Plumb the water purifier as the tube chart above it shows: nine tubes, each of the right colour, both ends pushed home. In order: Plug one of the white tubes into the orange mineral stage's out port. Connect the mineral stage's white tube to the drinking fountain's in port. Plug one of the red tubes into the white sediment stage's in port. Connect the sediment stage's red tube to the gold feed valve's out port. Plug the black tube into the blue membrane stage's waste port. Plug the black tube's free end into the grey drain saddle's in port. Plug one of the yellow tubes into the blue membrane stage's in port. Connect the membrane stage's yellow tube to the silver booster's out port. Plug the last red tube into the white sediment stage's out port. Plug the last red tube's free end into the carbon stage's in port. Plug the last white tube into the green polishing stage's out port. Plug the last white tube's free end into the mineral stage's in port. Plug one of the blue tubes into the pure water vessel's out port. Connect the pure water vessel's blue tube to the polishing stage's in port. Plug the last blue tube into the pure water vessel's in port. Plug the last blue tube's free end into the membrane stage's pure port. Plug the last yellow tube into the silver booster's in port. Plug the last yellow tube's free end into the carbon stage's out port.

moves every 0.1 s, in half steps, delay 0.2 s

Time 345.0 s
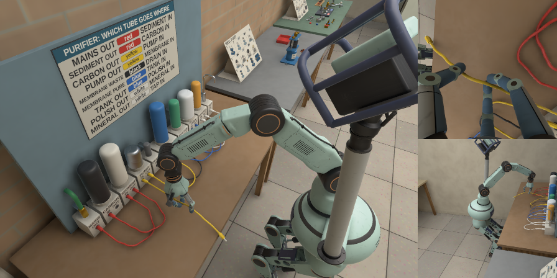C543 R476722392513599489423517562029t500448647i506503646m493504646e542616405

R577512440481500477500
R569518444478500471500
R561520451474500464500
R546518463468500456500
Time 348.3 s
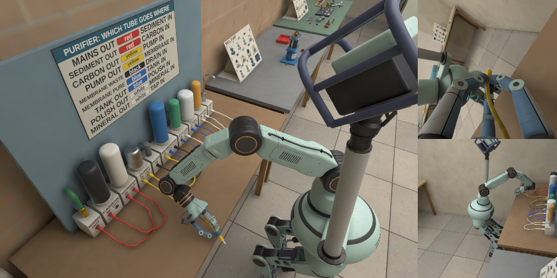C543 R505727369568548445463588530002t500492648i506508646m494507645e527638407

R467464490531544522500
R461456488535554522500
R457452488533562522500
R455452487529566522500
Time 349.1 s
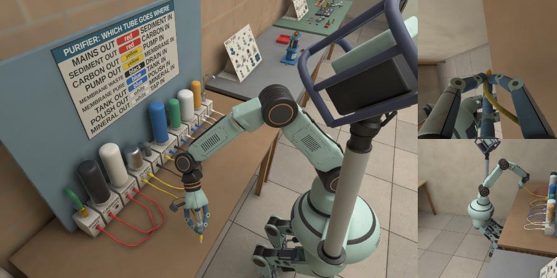C543 R488713364510581443486558580001t500490647i506506646m495504645e550608407

R444476497505570520500
R440484499503566522500
R438488499501562524500t500508497i497497499m502497499
R436490498500554528500t500513493
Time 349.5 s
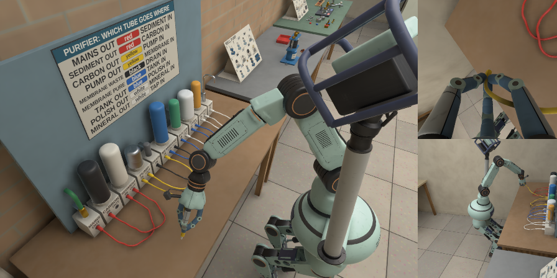C543 R474706363466583456527553580001t500490647i507505646m495504645e562599404

R436490500502548530500t500518490
R436492500500546528500t500523486i496495497m502496498
R436494500498546528500t500526483i493491494m503493497
R440502507494548528500t500527482i491487492m504490496
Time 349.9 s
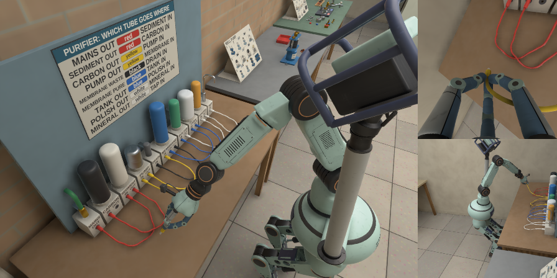C543 R459703364436573476545560566002t500490647i507507646m495506645e560600400

R445512515490552528500t500527480i489483490m505486495
R451524525486554527500t500528478i491481489m506483493
R454534531482558529500i491480489m506481492
R456540538480560533500
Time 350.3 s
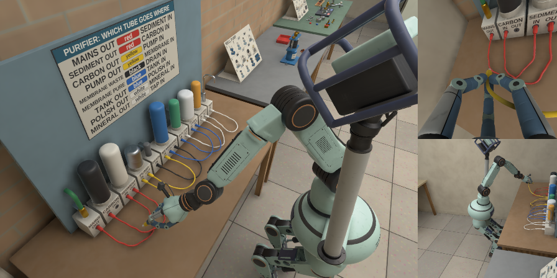C543 R446704367419558500553573543001t500491647i507507646m495506645e552607393

R456540538480558537500
R456544536480554543500
R454546535481550545500
R454550535486538539500
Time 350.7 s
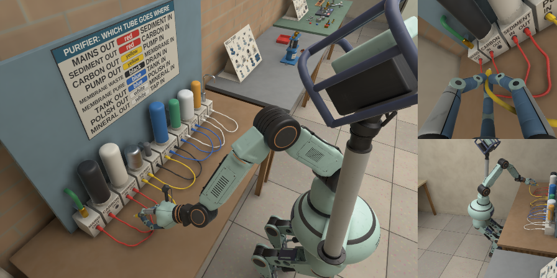C543 R436711377413539530543590508001t500490647i507506646m496505645e539622384

R454554533490526530500
R454554529495514518500t500509496i497496498m501496499
R459550524t500514494m501497500
R469540518500500502500t500518490
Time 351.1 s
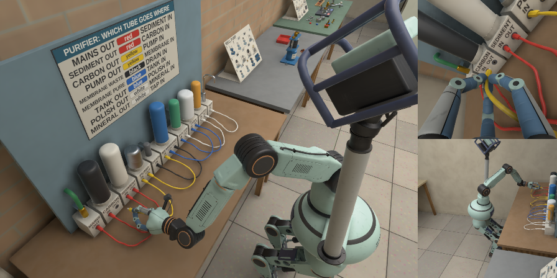C543 R427720385415520549518598491001t500490647i507506646m496505644e528642380

R479528511500500500500t500522488i496496498m501497499
R490514503t500524485i494493497m501495499
Rt500526482i490489494m501491497
R500502500t500527480i491486493m502487496
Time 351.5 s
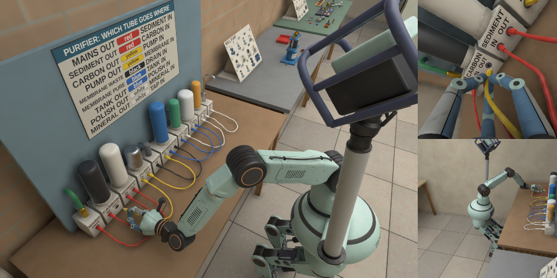C543 R421727388415519550516598490002t500492647i508508646m496507645e525649381

Rt500527479i491483493m502483495
Ri492481492m504482494
Ri493488495m502489497
Ri495493497m501494499
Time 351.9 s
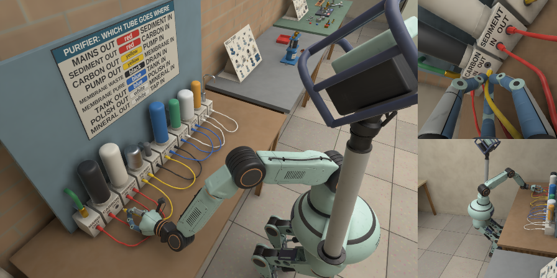C543 R421727388415519550517598490002t500492647i508507646m495506645e525649381

Ri495495498m501496499
R494500506504498506500i494493497m501495499
R489502509505494510500t500528478i491489494m501491497
R487504511505492512500i490486493m502487497
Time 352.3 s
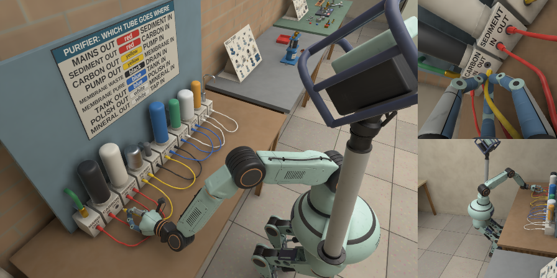C543 R420727388415519549516598491002t500492647i508507646m496506645e525650381

R487502511505492512500i490484492m502484495
Ri491483492m504482495
R498500502502498502500i492482491m505482494
hold
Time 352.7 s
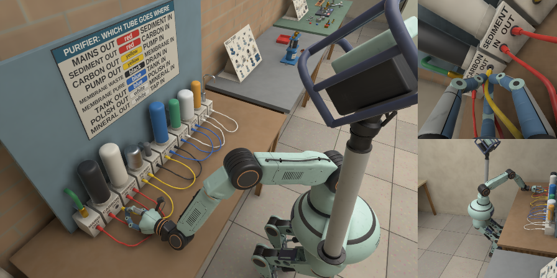C543 R418728390412510546509599495001t500491647i508507646m496506645e524653383

hold
R496502502
R490502503
R488504503
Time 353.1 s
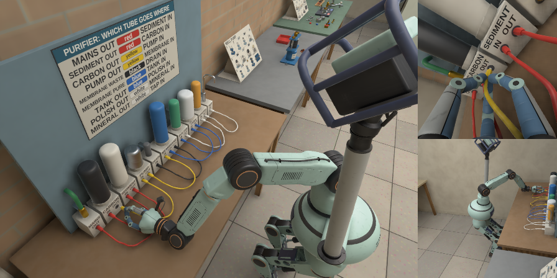C543 R418728391411509545508600496001t500490647i508506646m496504645e523653383

R488504503
R492510504500500498500
R494512506498500496500
R492512506
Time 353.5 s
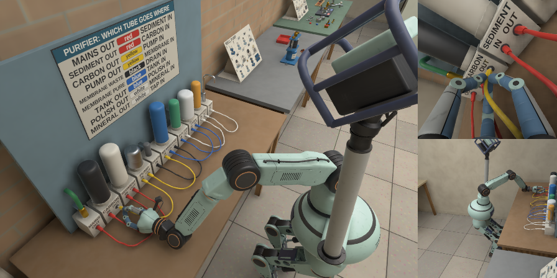C543 R415728392411509545508600496001t500490647i508506646m496504645e523656384

R487510509498500498500t500510496i493494497m501496499
R479508515t500514493i489492495m501494498
R475504517t500519490i488490494m501492497
R477502517t500524486i487489492m502490495
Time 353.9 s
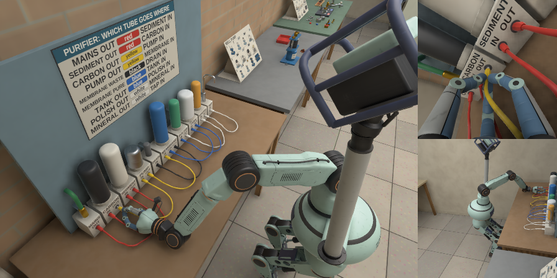C543 R414731392411512545510599495002t500489648i508506646m496505645e522658384

R475500517t500525484i487487490m502487494
R477500517t500526483i487486489m503484493
R483500513t500507496i495494497m501495499
R485500511t500510494i492490495m502491499
